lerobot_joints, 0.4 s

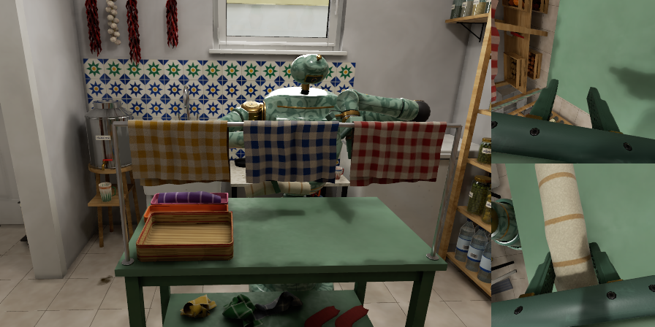R joints 78 52 -70 114 130 -102 0, 421 -164 121, -15 36 -92, 99 5 -14, 47. L joints 110 32 -81 121 113 -119 37, 486 99 269, 54 -1 -84, -84 -1 -54, 43. Torso joints 300. Base. Camera 1637 -348 596, -95 5 -30, 5 100 2
{"right_j1.pos": 78.4, "right_j2.pos": 51.7, "right_j3.pos": -69.6, "right_j4.pos": 113.7, "right_j5.pos": 130.5, "right_j6.pos": -102.1, "right_j7.pos": 0.1, "right_grip.pos": 42, "left_j1.pos": 109.7, "left_j2.pos": 32.5, "left_j3.pos": -80.6, "left_j4.pos": 121.0, "left_j5.pos": 113.5, "left_j6.pos": -119.3, "left_j7.pos": 37.0, "left_grip.pos": 39, "t1.pos": 299.6, "forward.pos": 0.0, "left.pos": 0.0, "turn_left.pos": 0.0}

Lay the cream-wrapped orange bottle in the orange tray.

{"right_j1.pos": 78.7, "right_j2.pos": 53.4, "right_j3.pos": -69.6, "right_j4.pos": 113.4, "right_j5.pos": 133.3, "right_j6.pos": -103.6, "right_j7.pos": -1.3, "right_grip.pos": 37, "left_j1.pos": 110.9, "left_j2.pos": 31.0, "left_j3.pos": -81.5, "left_j4.pos": 121.6, "left_j5.pos": 112.7, "left_j6.pos": -120.0, "left_j7.pos": 39.0, "left_grip.pos": 39, "t1.pos": 299.6, "forward.pos": -0.1, "left.pos": 0.0, "turn_left.pos": 0.0}
